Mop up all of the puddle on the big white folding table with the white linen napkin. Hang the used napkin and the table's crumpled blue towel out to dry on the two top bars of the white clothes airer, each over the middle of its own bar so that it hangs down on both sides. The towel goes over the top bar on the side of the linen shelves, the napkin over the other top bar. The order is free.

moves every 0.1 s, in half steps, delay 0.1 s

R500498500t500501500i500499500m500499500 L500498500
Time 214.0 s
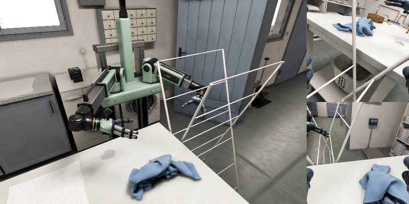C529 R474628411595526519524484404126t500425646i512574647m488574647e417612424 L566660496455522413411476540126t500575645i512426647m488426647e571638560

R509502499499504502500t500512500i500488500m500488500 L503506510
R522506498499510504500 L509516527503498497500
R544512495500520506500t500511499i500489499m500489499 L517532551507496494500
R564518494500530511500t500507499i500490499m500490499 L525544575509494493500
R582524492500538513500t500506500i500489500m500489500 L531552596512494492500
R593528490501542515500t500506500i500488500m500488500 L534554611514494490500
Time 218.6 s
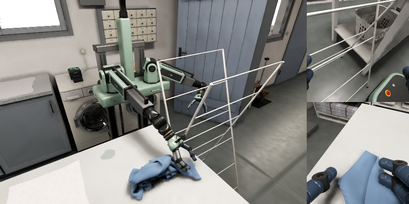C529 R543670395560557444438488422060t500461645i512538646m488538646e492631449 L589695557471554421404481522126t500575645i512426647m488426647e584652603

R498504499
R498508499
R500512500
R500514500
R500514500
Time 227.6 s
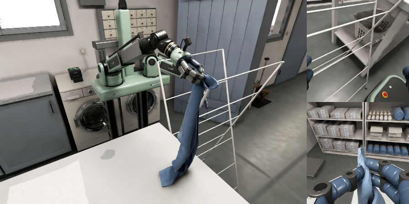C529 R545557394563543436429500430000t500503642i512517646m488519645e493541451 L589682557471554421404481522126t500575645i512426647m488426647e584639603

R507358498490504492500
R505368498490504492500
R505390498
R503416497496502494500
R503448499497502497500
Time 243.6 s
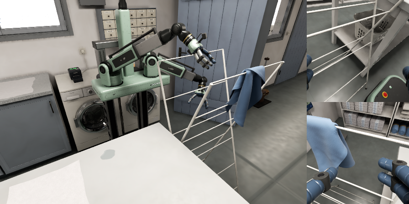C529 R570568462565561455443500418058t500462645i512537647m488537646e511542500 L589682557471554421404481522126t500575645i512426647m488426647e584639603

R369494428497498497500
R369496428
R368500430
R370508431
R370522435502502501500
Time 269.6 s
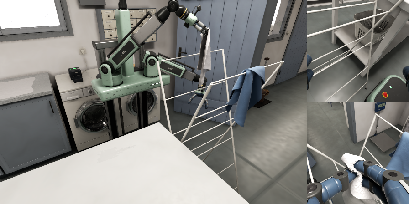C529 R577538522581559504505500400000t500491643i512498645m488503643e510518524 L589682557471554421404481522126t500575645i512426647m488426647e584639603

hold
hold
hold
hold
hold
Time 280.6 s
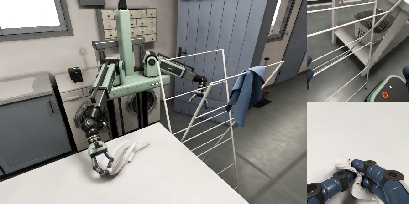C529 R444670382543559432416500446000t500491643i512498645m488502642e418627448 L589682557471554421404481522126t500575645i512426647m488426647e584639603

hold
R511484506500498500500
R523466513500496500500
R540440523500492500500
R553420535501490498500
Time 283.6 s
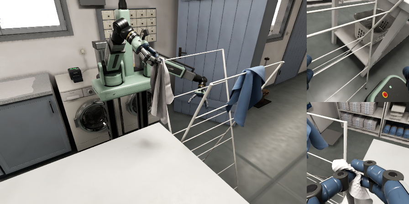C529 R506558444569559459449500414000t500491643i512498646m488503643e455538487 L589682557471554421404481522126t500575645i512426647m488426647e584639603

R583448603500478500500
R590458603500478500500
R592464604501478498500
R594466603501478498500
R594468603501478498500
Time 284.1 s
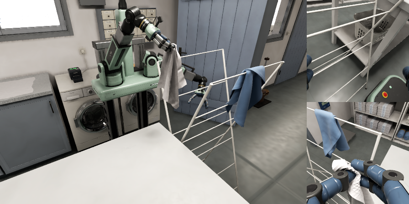C529 R523547465574559468461500408000t500491643i512498646m488503643e466529498 L589682557471554421404481522126t500575645i512426647m488426647e584638603

R596472604500476500500
R598474604500476500500
R599476602500476500500
R599478602501478498500
R599482601501478498500
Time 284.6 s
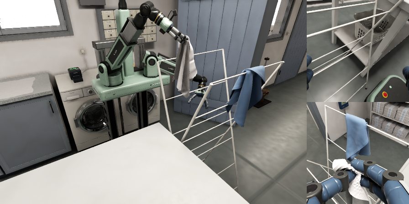C529 R542542487578559480476500403000t500491643i512498646m488503643e480523509 L589682557471554421404481522126t500575645i512426647m488426647e584638603

R601484601501478498500
R601488601500476500500
R600490599500476500500
R595492595500478500500
R588494586501480498500
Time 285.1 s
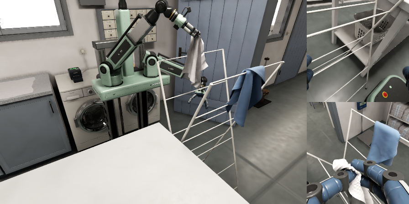C529 R563539508580559492491500400000t500491643i512498646m488503643e497520519 L589682557471554421404481522126t500575645i512426647m488426647e584638603

R569496568503484499500
R550496548501488498500
R528498527
R512498513500496500500
hold
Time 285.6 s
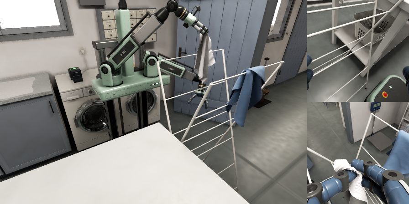C529 R577538522581559501501500400000t500492643i512498646m488503643e509519526 L589682557471554421404481522126t500575645i512426647m488426647e584638603

hold
hold
hold
hold
R497498497
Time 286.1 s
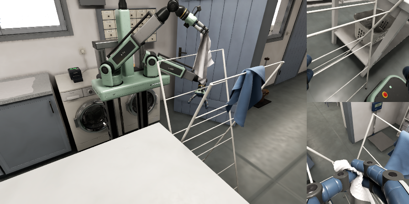C529 R577538522581559502502500400000t500492643i512498646m488503643e510518526 L589682557471554421404481522126t500575645i512426647m488426647e584639603

hold
hold
R497498497
hold
hold
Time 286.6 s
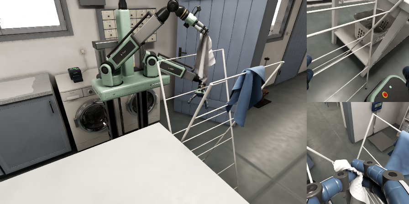C529 R577538522581559502502500400000t500492643i512498646m488503643e509518526 L589682557471554421404481522126t500575645i512426647m488426647e584639603

R499498497
hold
hold
hold
hold
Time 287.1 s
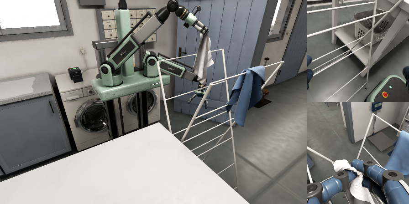C529 R577538522581559502502500400000t500492643i512498646m488503643e509518526 L589682557471554421404481522126t500575645i512426647m488426647e584639603

hold
hold
hold
hold
hold
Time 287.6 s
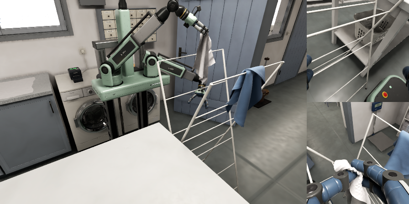C529 R577538522581559502502500400000t500492643i512498646m488503643e509518526 L589682557471554421404481522126t500575645i512426647m488426647e584639603

hold
hold
hold
hold
hold
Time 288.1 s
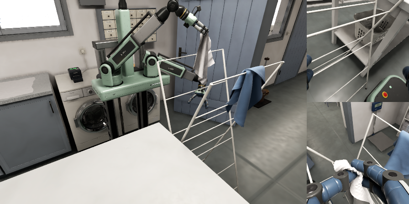C529 R577538522581559502502500400000t500492643i512498646m488503643e509518526 L589682557471554421404481522126t500575645i512426647m488426647e584639603

hold
hold
hold
R492498516500496500500
R485498535500490500500
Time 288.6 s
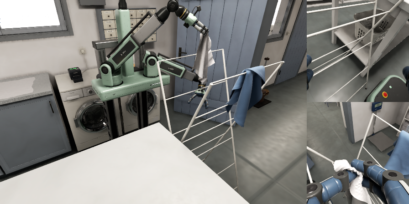C529 R577538522581559502502500400000t500492643i512498646m488503643e509518526 L589682557471554421404481522126t500575645i512426647m488426647e584639603

R477500564501482498500
R469502584501476498500
R461504601500474500500
R453504604500472500500
R447506604500472500500
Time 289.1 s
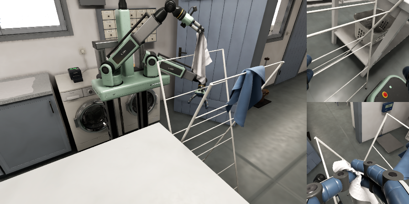C529 R573539535580558511513500401000t500492643i512498646m488503643e505520532 L589682557471554421404481522126t500575645i512426647m488426647e584639603

R441510602500470500500
R440518599502470501500
R439526597502470501500
R440536593502472501500
R442546589500474500500
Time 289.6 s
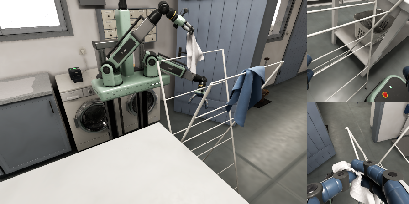C529 R563541554577559525530500405000t500492643i512498646m488503643e497523542 L589682557471554421404481522126t500575645i512426647m488426647e584639603

R446562582499480502500
R452576572499484504500
R461590560497490509500
R469598548495492513500
R476606536491494518500t500518490
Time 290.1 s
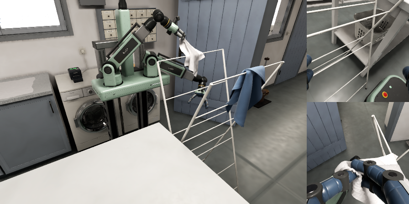C529 R551554573572560536545500411000t500492643i512498646m488503643e489535551 L589682557471554421404481522126t500575645i512426647m488426647e584639603

R485610524491498520500
R496612505490504522500
R508610484490510522500
R522600463490518522500
R529588449491524518500
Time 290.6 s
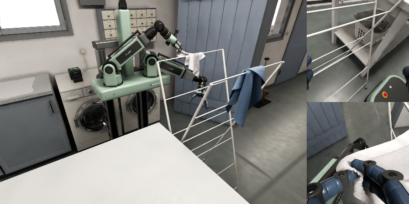C529 R549577577563571532545500411000t500492643i512498646m488503643e490548556 L589682557471554421404481522126t500575645i512426647m488426647e584638603

R532566448493524514500
R525548454496520511500
R516526469497512508500
hold
hold
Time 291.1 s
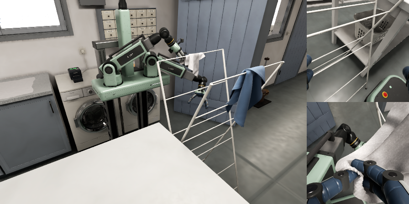C529 R554591568559578520532500405000t500492643i512499646m488503643e496555555 L589682557471554421404481522126t500575645i512426647m488426647e584638603

hold
hold
hold
hold
hold
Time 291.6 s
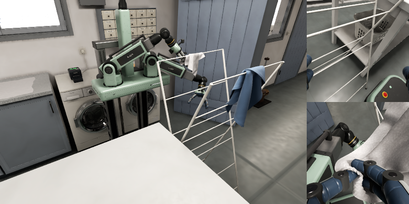C529 R554591567559579519531500405000t500492643i512499646m488503643e497555554 L589682557471554421404481522126t500575645i512426647m488426647e584639603

hold
hold
hold
hold
hold
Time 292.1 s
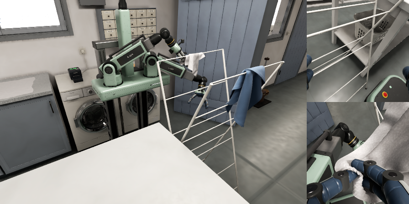C529 R554591567559579519531500405000t500492643i512499646m488503643e497555555 L589682557471554421404481522126t500575645i512426647m488426647e584639603

Ri500483490m500491496
Rt500506496i500497496m500502500
Rt500482502i500519501m500524504
Rt500471503i500541501m500537504
Rt500462503i500539501
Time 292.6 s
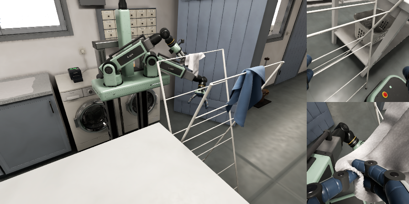C529 R554591567559579519531500405000t500491642i512502645m488508644e497555555 L589682557471554421404481522126t500575645i512426647m488426647e584639603

Rt500474501i500526501m500524501
Rt500487500i500516499m500512500
hold
hold
Ri500502500
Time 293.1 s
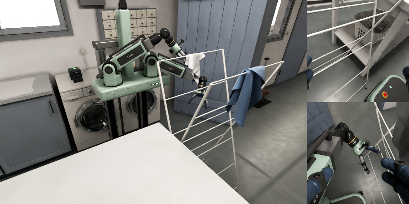C529 R554591567559579519531500405071t500455646i512543647m488544647e497555554 L589682557471554421404481522126t500575645i512426647m488426647e584639603

hold
hold
hold
hold
hold
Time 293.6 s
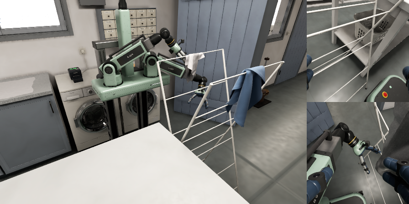C529 R554591567559579519531500405073t500454646i512545647m488544647e497555554 L589682557471554421404481522126t500575645i512426647m488426647e584639603

hold
hold
hold
R499496497
R487484495
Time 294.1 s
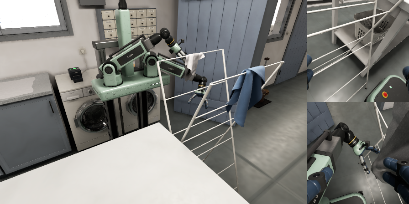C529 R554591567559579519531500405073t500454646i512545647m488544647e497555554 L589682557471554421404481522126t500575645i512426647m488426647e584639603

R472466494
R459450489
R454438485
R452432480
R454428475501500498500
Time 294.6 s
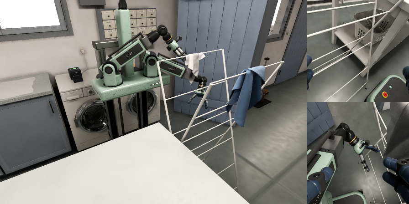C529 R549585566559579519531500405073t500454646i512545647m488544647e492550554 L589682557471554421404481522126t500575645i512426647m488426647e584639603

R456416464503494491500
R457404454507488481500
R462398441510482472500
R465400432512480466500
R463416414514482467500
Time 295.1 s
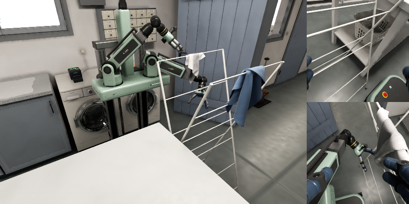C529 R541570561563575523534500406073t500454646i512545647m488544647e483540546 L589682557471554421404481522126t500575645i512426647m488426647e584639603

R459434397513486471500
R453456378510496478500
R450474369506506485500
R450486364503516492500
R450494362501522496500
